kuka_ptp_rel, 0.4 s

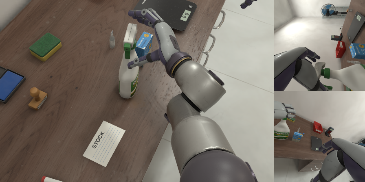R joints -5 18 97 -37 33 25, 577 -302 301, 0 0 -100, 100 0 0, 106, tips 16 -12 136, 28 115 137, 6 116 138, -18 116 134. L joints -19 55 94 -156 52 99, 736 -4 241, 76 41 -51, -64 63 -45, 106, tips 17 13 135, 28 -116 137, 5 -117 138, -18 -115 134. Camera 321 328 843, 40 -34 -85, -58 -81 5

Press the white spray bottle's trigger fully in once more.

L: PTP_REL {A1 -6.88, A2 -6.02, A3 9.30, A4 7.01, A5 4.50, A6 -1.80}
L: SET_middle({middle_x 0.0, middle_y 1.1, middle_z -0.7})
